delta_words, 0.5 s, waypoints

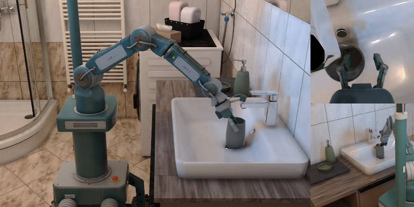R 342 716 1416, 54 81 -23, -26 -9 -96, 50. Base. Camera 787, 0 39 92, 100 1 0

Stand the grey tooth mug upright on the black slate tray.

R left 1 close 39
